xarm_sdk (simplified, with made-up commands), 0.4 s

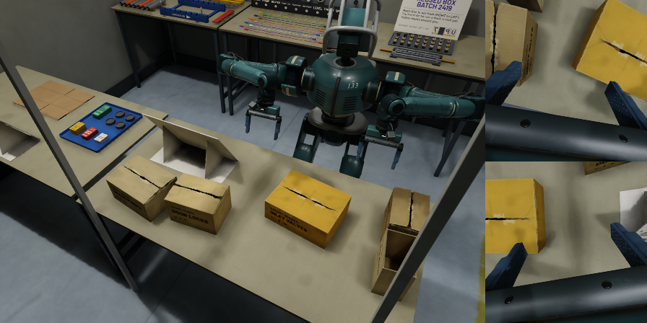R 445 -215 326, 30 0 -95, 1 -100 1, 110. L 445 221 327, 30 0 -96, -1 -100 0, 110. Base. Camera 1414 181 1170, -65 -33 -69, -41 91 -4
right.set_servo_cartesian([445.5, -215.4, 326.0, 179.6, -17.3, 0.6])
right.set_gripper_position(850)
left.set_servo_cartesian([445.2, 220.6, 326.9, -179.9, -17.2, -0.4])
left.set_gripper_position(850)
base.move(0.0, 0.0, 0.0)

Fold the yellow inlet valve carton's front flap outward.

right.set_servo_cartesian([445.8, -214.7, 322.9, 179.3, -16.9, 0.4])
left.set_servo_cartesian([447.4, 219.5, 322.7, -180.0, -16.7, -3.1])
base.move(-0.1, -0.3, 0.0)
